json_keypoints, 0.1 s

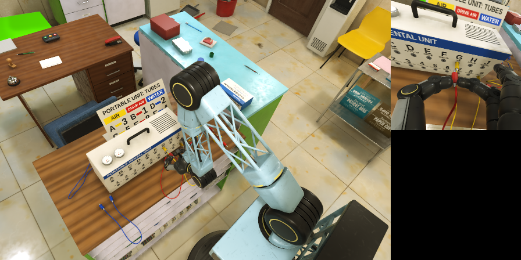R 622 -10 172, 82 -11 -56, -2 -99 17, 7, tips 0 -18 159, 30 93 177, 0 12 161, -30 95 176. Base. Camera 147 449 1303, 36 -47 -80, -70 -71 9
{"arm": {"points": [523.2, 3.5, 239.0, 622.2, 3.5, 169.8, 621.7, -23.1, 174.3], "thumb": [0.0, -18.2, 158.9], "index": [30.3, 93.0, 176.7], "middle": [0.0, 12.0, 161.2], "ring": [-30.3, 95.2, 175.9]}, "base": [0.0, 0.0, 0.000]}

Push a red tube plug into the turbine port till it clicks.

{"arm": {"points": [535.5, -44.7, 244.9, 631.9, -50.4, 172.9, 631.0, -70.1, 176.1], "thumb": [0.0, -4.7, 150.9], "index": [30.3, 93.1, 176.8], "middle": [0.0, -8.0, 148.2], "ring": [-30.3, 93.4, 176.8]}}
